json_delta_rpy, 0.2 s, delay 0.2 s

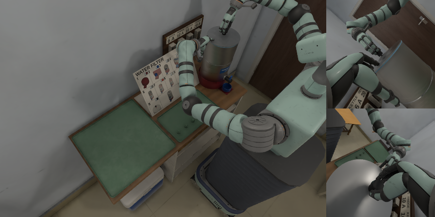R 523 -217 1193, 0 0 -100, -2 100 0, 26, tips 14 20 105, 18 57 105, 4 59 105. L 534 -100 1135, 3 -58 -82, -3 82 -58, 60, tips 12 11 103, 13 -88 104, 6 -36 62. Base. Camera 31 680 1870, 41 -37 -83, -67 -75 0

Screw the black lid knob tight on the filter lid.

{"right": {"position": {"x": 0.1, "y": -0.2, "z": 0.1}, "rotation": {"roll": -0.2, "pitch": 0.0, "yaw": -18.9}, "grip": 0.11, "thumb": {"thumb_x": 0.4, "thumb_y": 1.4, "thumb_z": -0.9}, "index": {"index_x": -0.5, "index_y": -1.4, "index_z": -0.8}, "middle": {"middle_x": 0.0, "middle_y": -1.2, "middle_z": -0.8}}, "left": {"grip": 0.73}}
